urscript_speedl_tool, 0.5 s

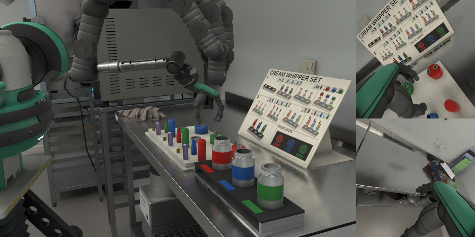R -28 28 287, -1 100 0, 99 1 -13, 96, tips 15 -12 123, 21 106 124, 4 106 125, -13 107 122, -28 104 102. L 93 288 1114, 0 100 0, -93 0 -37, 53, tips 15 -13 124, 24 -80 125, 6 -81 125, -10 -40 66, -21 -39 59. Base. Camera 426, -1 25 97, 100 3 0

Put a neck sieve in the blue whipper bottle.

speedl(in_tool([0.000, 0.000, 0.000, 0.00, 0.00, 0.00]), a=5) # right
rq_move(0) # right
set_thumb([0.000, 0.000, 0.000]) # right
set_index([0.000, 0.000, 0.000]) # right
set_middle([0.000, 0.000, 0.000]) # right
set_ring([0.000, 0.000, 0.000]) # right
set_little([0.000, 0.000, 0.000]) # right
speedl(in_tool([-0.220, -0.030, 0.048, 0.00, 0.01, -0.21]), a=5) # left
rq_move(114) # left
set_thumb([0.000, 0.000, 0.000]) # left
set_index([0.000, 0.000, 0.000]) # left
set_middle([0.000, 0.000, 0.000]) # left
set_ring([0.000, 0.000, 0.000]) # left
set_little([0.000, 0.000, 0.000]) # left
set_base([0.000, 0.000, 0.000])
